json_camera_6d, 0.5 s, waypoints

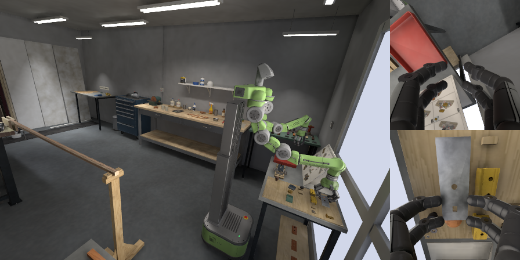R 864 455 1153, -7 94 32, -86 -22 45, 34, tips 18 -26 131, 18 25 131, -18 25 130, -18 -25 131. L 1030 140 1714, -9 94 32, 88 -7 46, 26, tips 18 21 146, 18 -21 147, -18 -21 147, -18 21 147. Base. Camera 766, 8 -94 -32
{"right": {"position": [0.864, 0.455, 1.153], "rotation": [-0.497, 0.245, -0.832, -0.865, -0.221, 0.451], "gripper": 0.034, "thumb": [0.018, -0.026, 0.131], "index": [0.018, 0.025, 0.131], "middle": [-0.018, 0.025, 0.130], "ring": [-0.018, -0.025, 0.131]}, "left": {"position": [1.030, 0.140, 1.714], "rotation": [-0.460, -0.320, 0.828, 0.884, -0.073, 0.463], "gripper": 0.026, "thumb": [0.018, 0.021, 0.146], "index": [0.018, -0.021, 0.147], "middle": [-0.018, -0.021, 0.147], "ring": [-0.018, 0.021, 0.147]}, "base": [0.000, 0.000, 0.000]}

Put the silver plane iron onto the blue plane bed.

{"right": {"position": [0.794, 0.404, 1.244], "rotation": [-0.501, 0.294, -0.814, -0.864, -0.224, 0.451], "gripper": 0.020, "thumb": [0.018, -0.019, 0.128], "index": [0.018, 0.015, 0.127], "middle": [-0.018, 0.015, 0.126], "ring": [-0.018, -0.015, 0.127]}, "left": {"position": [1.029, 0.139, 1.714], "rotation": [-0.460, -0.320, 0.828, 0.884, -0.074, 0.462], "gripper": 0.026, "thumb": [0.018, 0.021, 0.146], "index": [0.018, -0.021, 0.147], "middle": [-0.018, -0.021, 0.147], "ring": [-0.018, 0.021, 0.147]}, "base": [0.000, 0.000, 0.000]}
